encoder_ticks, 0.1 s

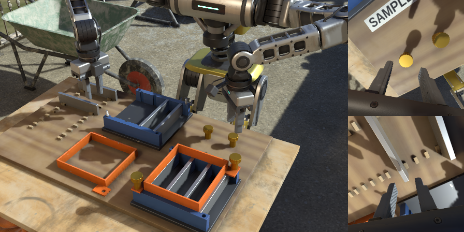R joints 115 48 -123 103 -77 73 -25, 445 -239 98, 0 0 -100, -96 29 0, 33. L joints 112 52 -117 115 -81 76 11, 400 218 97, 0 0 -100, -73 -68 0, 46. Torso joints 392. Base. Camera 1321 525 781, -72 -39 -57, -47 88 -1
3360,2595,644,3223,1176,2878,1766,33,3324,2642,717,3352,1122,2916,2176,46,392,0,0,2048

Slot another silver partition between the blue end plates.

3357,2635,646,3214,1165,2892,1620,33,3323,2642,716,3352,1122,2916,2176,46,392,0,0,2048
